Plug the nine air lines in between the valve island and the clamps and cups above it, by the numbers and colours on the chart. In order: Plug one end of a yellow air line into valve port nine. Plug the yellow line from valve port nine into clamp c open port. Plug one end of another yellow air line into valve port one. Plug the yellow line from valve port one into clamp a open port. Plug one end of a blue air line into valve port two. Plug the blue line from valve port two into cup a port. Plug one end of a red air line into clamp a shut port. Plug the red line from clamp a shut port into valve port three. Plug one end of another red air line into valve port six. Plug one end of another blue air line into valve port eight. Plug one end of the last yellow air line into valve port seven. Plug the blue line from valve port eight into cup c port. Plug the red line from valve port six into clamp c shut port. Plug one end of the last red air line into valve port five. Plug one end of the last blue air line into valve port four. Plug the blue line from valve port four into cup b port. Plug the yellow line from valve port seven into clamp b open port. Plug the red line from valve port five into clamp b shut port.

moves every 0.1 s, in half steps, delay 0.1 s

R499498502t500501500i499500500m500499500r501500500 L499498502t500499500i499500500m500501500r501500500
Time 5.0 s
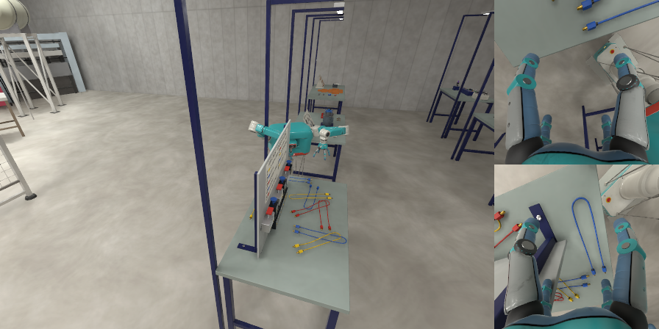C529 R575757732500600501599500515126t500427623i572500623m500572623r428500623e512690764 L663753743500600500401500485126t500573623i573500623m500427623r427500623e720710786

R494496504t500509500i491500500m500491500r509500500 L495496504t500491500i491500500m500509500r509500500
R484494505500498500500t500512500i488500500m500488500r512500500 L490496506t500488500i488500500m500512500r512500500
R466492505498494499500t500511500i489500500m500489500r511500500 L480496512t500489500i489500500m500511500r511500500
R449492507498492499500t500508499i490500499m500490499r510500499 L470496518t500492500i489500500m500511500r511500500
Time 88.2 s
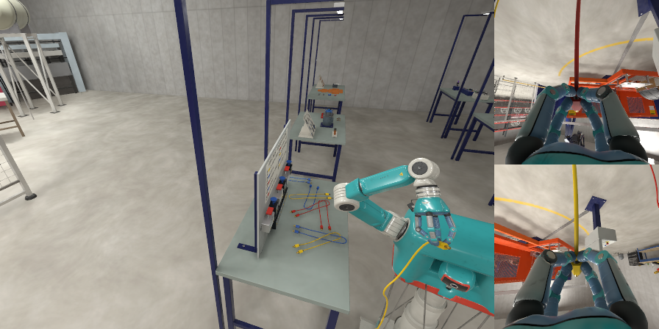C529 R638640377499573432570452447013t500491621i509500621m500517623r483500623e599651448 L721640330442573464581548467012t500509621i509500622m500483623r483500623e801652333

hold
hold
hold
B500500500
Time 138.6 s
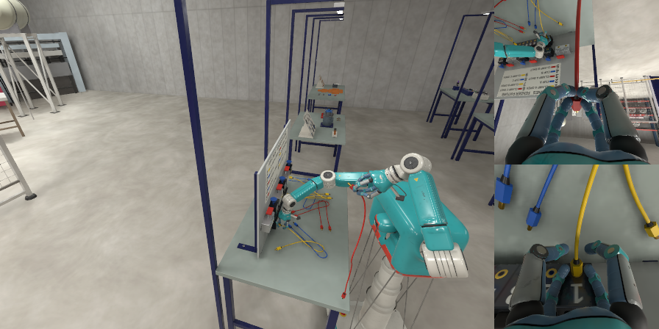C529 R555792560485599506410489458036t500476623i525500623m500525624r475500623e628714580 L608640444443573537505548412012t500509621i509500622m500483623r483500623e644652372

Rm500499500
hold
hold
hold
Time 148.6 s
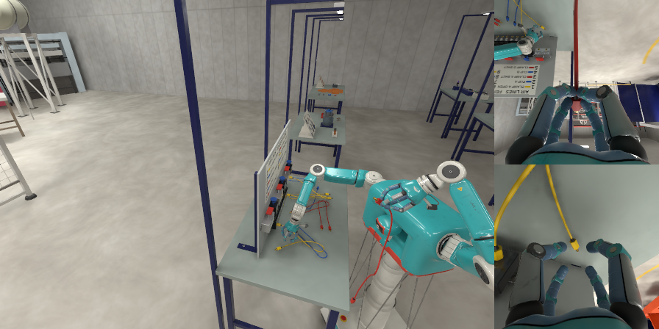C529 R559785525476597497441483421044t500472623i528500623m500529623r472500623e609703581 L623640422435573520528548417012t500508621i509500622m500483623r484500623e677652363

R459562506502454501500
R469558504500458500500
R482538504499472502500
R494518504501486503500
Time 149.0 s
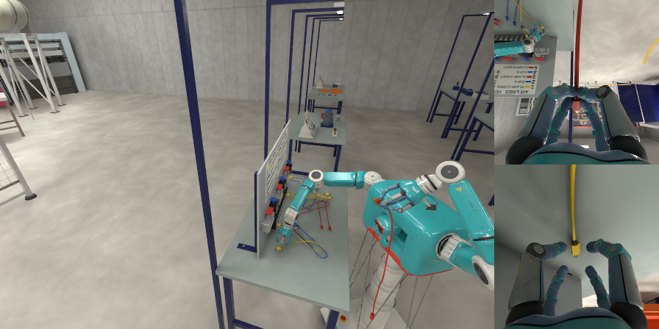C529 R551797525478597490466483407044t500472623i528500623m500529623r472500623e608712578 L622640422435573520528548417012t500508621i509500622m500483623r484500623e677652363

hold
R502498501
R502498501500500500500
hold
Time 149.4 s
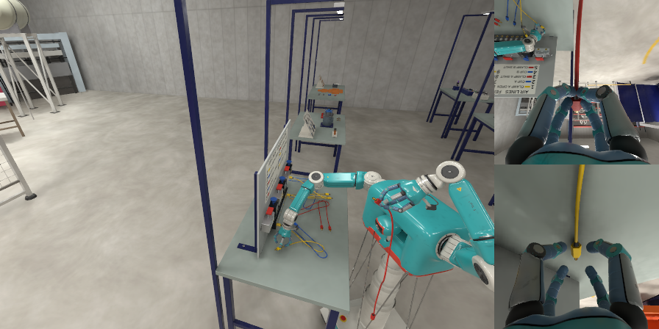C529 R551799526478597490470483406044t500472623i528500623m500529623r472500623e608714577 L622640422435573520528548417012t500508621i509500622m500483623r484500623e677652363

hold
R503496499
hold
R502502501t500502500i498500500m500498500r503500500
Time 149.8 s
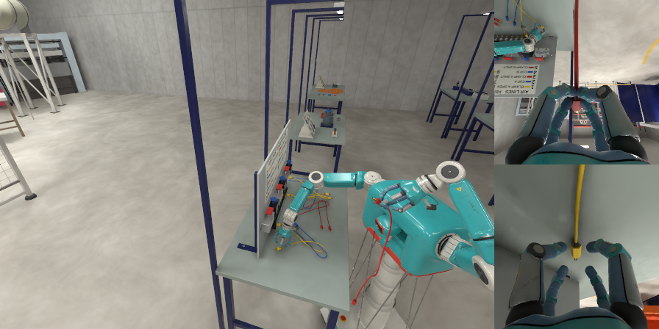C529 R551799526478597489470483406044t500472623i528500623m500529623r472500623e608714577 L622640422435573520528548417012t500508621i509500622m500483623r484500623e677652363

R502512501t500509497i488500496m500489497r512500496
R504524502498500499500t500502499i498500499m500498499r503500499
R504530502t500509497i488500496m500488496r512500495
R502530501t500497502i504500502m500503502r496500502
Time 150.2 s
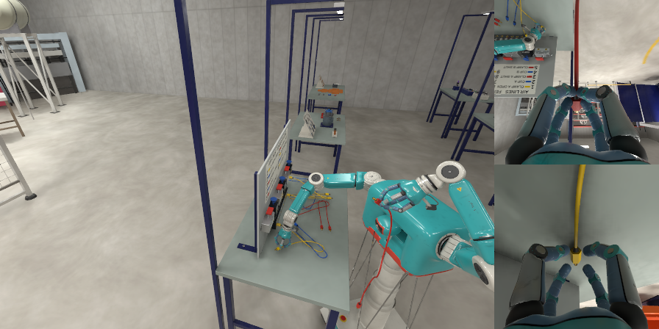C529 R551804526479597489470483406032t500477622i522500621m500523621r479500621e608717576 L622640422435573520528548417012t500508621i509500622m500483623r484500623e677652363

R502522501r495500502
R502514501t500495502
hold
Rt500497501
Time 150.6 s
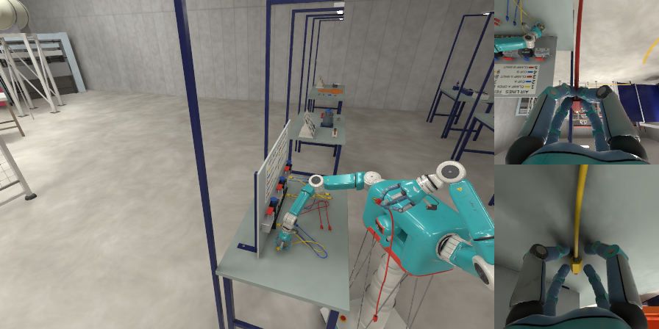C529 R551807526478597489470482406035t500477622i524500623m500525623r475500623e609719575 L623640422435573520528548417012t500508621i509500622m500483623r484500623e677652363

Rt500496501i503500501
hold
Rt500502501i497500501m500495500r505500500
R502500501
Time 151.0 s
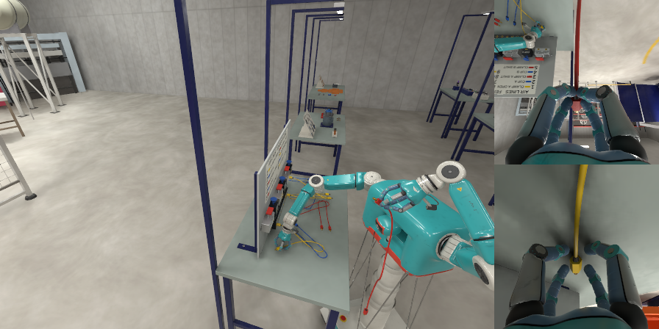C529 R551807526478597489470482406036t500477622i524500622m500526623r474500623e608719575 L623640422435573520528548417012t500508621i509500622m500483623r484500623e677652363

R504498502t500503501i496500501m500494500
R503502499t500504501i495500500m500494500r505500500
R502506501t500504500i495500500m500494500r505500500
Rt500504500i495500500m500494500r505500500
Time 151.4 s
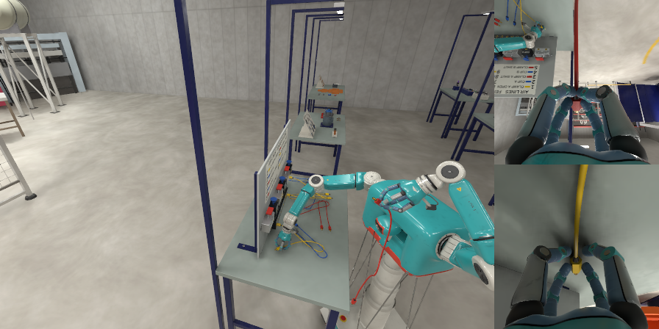C529 R551807526478597489470483406024t500481623i519500623m500519624r480500623e609719576 L623640422435573520528548417012t500508621i509500622m500483623r484500623e677652363

Rt500504500i495500500m500499499r501500500
Ri495500500
Rt500504500i495500500
Rt500503501i496500500m500499500
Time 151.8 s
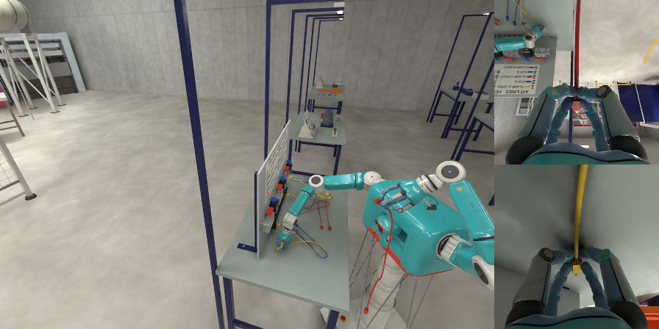C529 R551807526478597489470482406018t500486622i513500623m500518623r481500623e609719575 L623640422435573521528548417012t500508621i509500622m500483623r484500623e677652363

Rt500504501i495500500m500499500
Rt500504500i495500500
Rt500500499i494500500m500499500
Rt500500499i493500499
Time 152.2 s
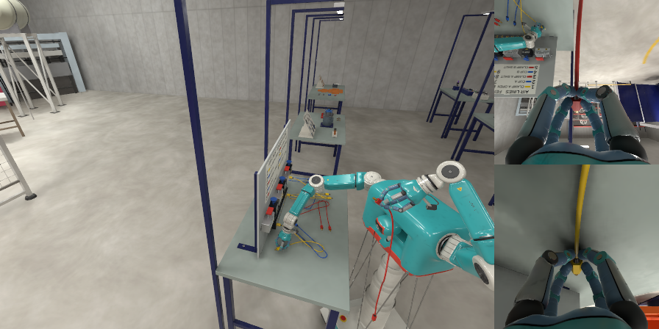C529 R551807526478597489470482406017t500489624i511500624m500519624r480500624e609719576 L623640422435573521528548417012t500508621i509500622m500483623r484500623e677652363

Rt500508496i489500494m500489495r511500495
R502500501i488500493m500488495r512500495
R500494500t500510496i487500492m500488494r513500494
R500480500t500510495i487500491m500488494r514500493e496482500
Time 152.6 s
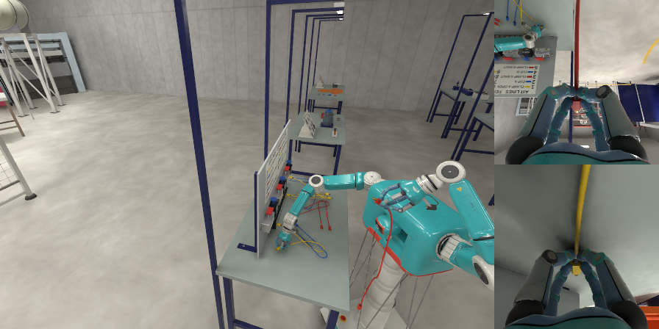C529 R551807526479597489470483406014t500489623i509500624m500516623r481500623e609719576 L622640422435573521528548417012t500508621i509500622m500483623r484500623e677652363

R502466501t500511495i485500491m500487494r516500493
R502454501t500512494i484500490m500485493r517500492
R503456499t500512493i483500489m500484492r518500491
R500472500t500513493i482500488m500483491r519500490
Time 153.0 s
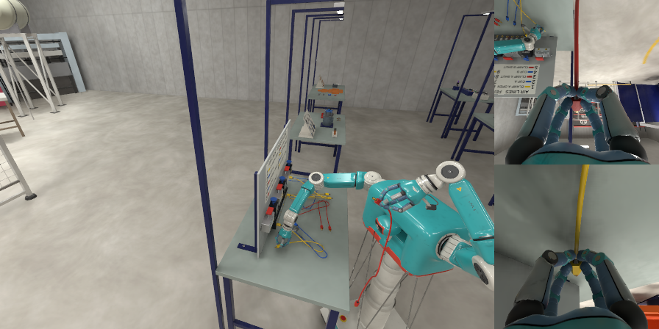C529 R551801526478597489470482406013t500489623i508500624m500516623r481500623e608715577 L622640422435573521528548417012t500508621i509500622m500483623r484500623e677652363

Rt500514492i481500487m500482490r520500489
R502496501t500515492i480500486m500481489r522500489
Rt500516491i479500485m500479488r523500488
Rt500516490i478500483m500478487r524500486
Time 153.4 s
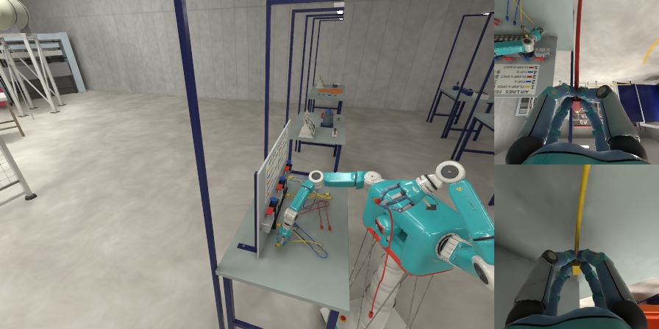C529 R552799526478597489470482406013t500490623i508500624m500516623r481500623e608713578 L622640422435573521528548417012t500508621i509500622m500483623r484500623e677652363

Rt500517489i477500482m500477486r525500485
Rt500518489i476500481m500476485r526500484
Ri475500480m500475484r527500483
R503498499t500519488i474500479m500474483r528500482
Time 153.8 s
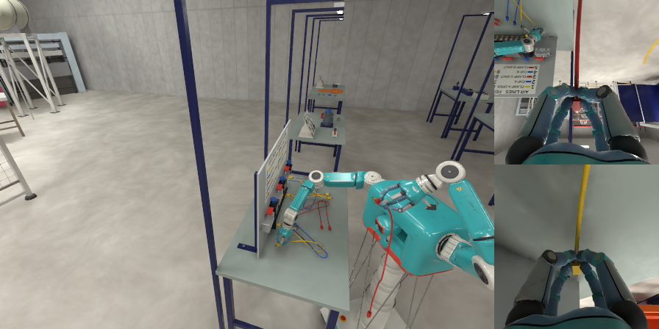C529 R552799526478597489470482406013t500490623i508500623m500516623r481500623e608713578 L622640422435573521528548417012t500508621i509500622m500483623r484500623e677652363

Rt500520487i473500478m500473482r529500481
Rt500521486i472500477m500472481r530500480
Ri471500476m500471480r531500479
Rt500522485i470500475m500470479r532500478
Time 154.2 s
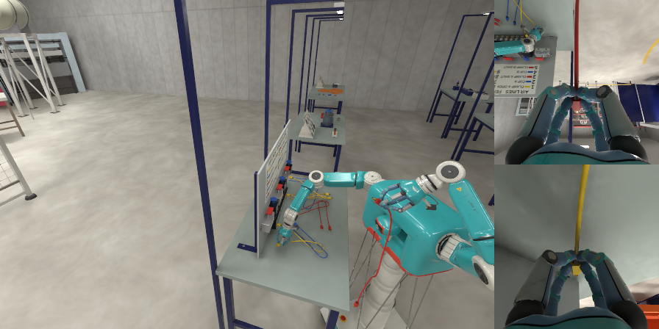C529 R552799526478597489470482406012t500490623i508500623m500515623r481500623e608713578 L622640422435573521528548417012t500508621i509500622m500483623r484500623e677652363

Ri470500474m500470478
hold
hold
R502492510500504500500
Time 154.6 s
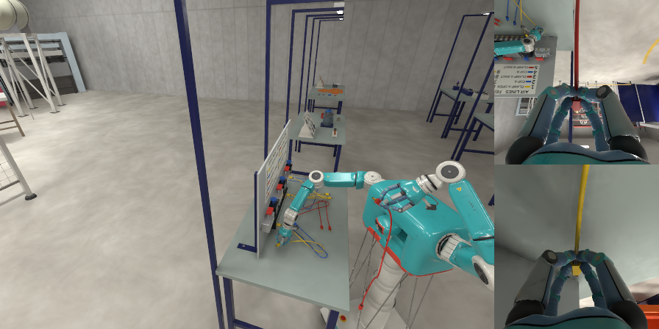C529 R552799526478597489470482406012t500490622i508500623m500515623r481500623e608713578 L622640422435573521528548417012t500508621i509500622m500483623r484500623e677652363

R502484523500510500500
R502472548500520500500
R504460572499532502500
R506444571499540502500 Lm500540465
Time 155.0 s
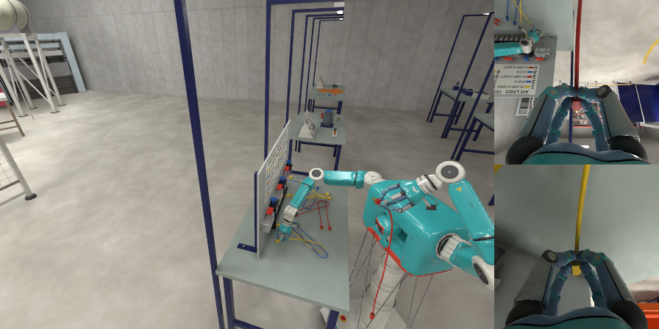C529 R552795533477597491460483410012t500490622i508500623m500515623r481500623e609711582 L622640422435573521528548417012t500508621i509500622m500483623r484500623e677652363

R512428547499542502500
R519414507499544502500e505442516
R522404471499544502500
R525398448500544500500t500524483i468500472m500469476r534500475
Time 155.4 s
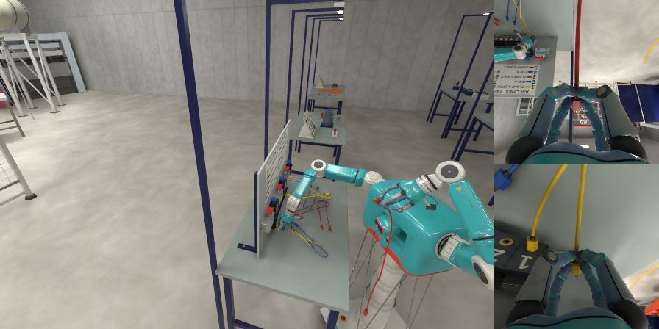C529 R554779540474597499434481428012t500490622i508500623m500515623r482500623e613701591 L622640422435573521528548417011t500508621i509500622m500484623r484500623e677652363

R526394441502544501500t500522485i470500474m500470478r532500477
R520408447502538501500
R511432456500532500500
R495464475500522500500r532500478
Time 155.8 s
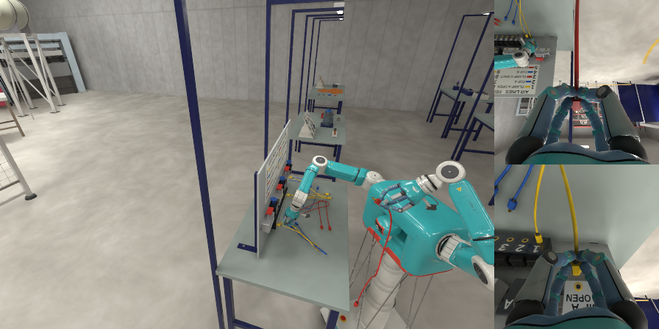C529 R559758528474596508414481452012t500490622i508500623m500515623r482500623e610689583 L623640422435573521528548417011t500508621i509500622m500484622r484500623e677652364

R476496494500510500500
R470512505
R476510508
R486502506
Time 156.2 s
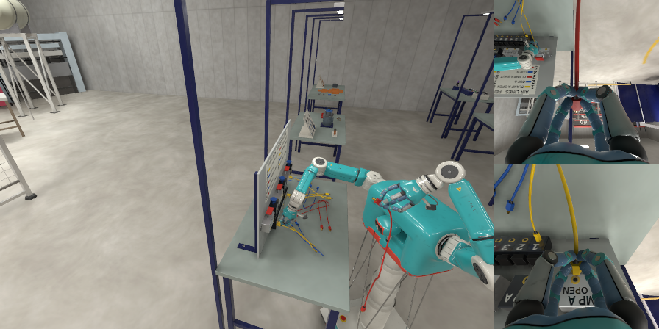C529 R554759528475596510412481456012t500490622i508500623m500515623r482500623e609690580 L622640422435573521528548417011t500508621i509500622m500484622r484500623e677652364

hold
hold
hold
R496498503498500499500
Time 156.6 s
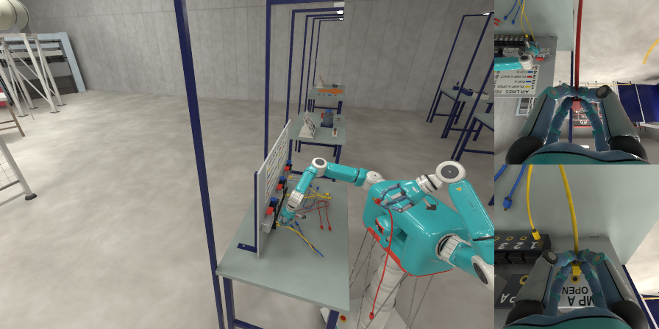C529 R553759528474596509412481456012t500490622i508500623m500515623r482500623e609691580 L622640422435573521528548417011t500508621i509500622m500484622r484500623e677652364

R490496506499500497500
R486496509497500496500
R484498510497500496500
R482498509499500497500
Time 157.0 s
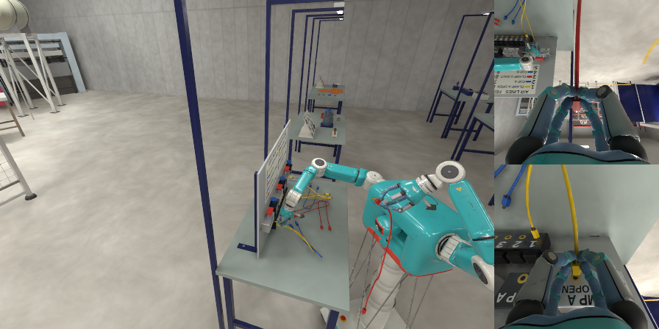C529 R550759529476597508412482456012t500490622i508500623m500515623r482500623e608691579 L622640422435573521528548417011t500508621i509500622m500484622r484500623e677652364

R483498507e497498489
R486496506
R489496503t500525482i467500469m500467474r535500473
R491498504t500527479i464500465m500464470r538500469
